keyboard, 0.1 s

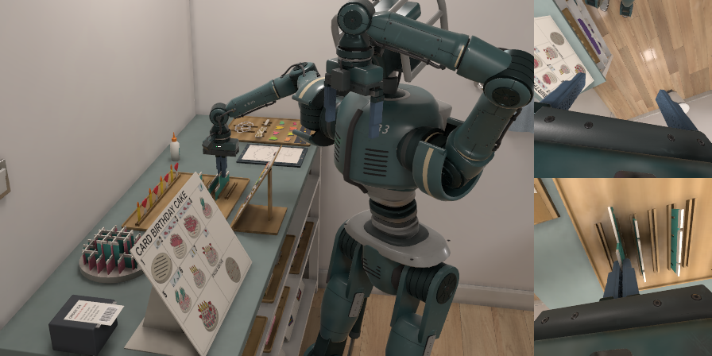R -158 930 2069, 0 100 1, -97 0 23, 2. L 162 461 1261, 0 100 0, 62 0 -79, 110. Base. Camera 1001, 0 42 91, 100 1 0

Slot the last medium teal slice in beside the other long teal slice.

R> r13 x2
